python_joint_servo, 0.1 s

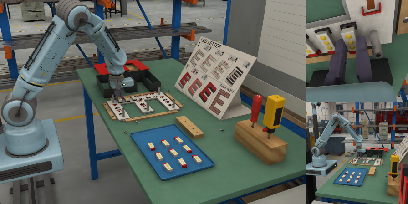R joints 7 30 33 116 -38 47 -61, 482 133 30, 0 0 -100, -100 0 0, 14. Torso joints 441. Base. Camera 124 -1144 622, 35 83 -42, 92 -39 1
arm.servo_j([0.131, 0.528, 0.572, 2.031, -0.657, 0.816, -1.058])
arm.gripper.move(0.014)
torso.move(0.441)
base.move(0.000, 0.000, 0.000)

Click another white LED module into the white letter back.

arm.servo_j([0.125, 0.536, 0.565, 2.035, -0.662, 0.802, -1.046])
arm.gripper.move(0.000)
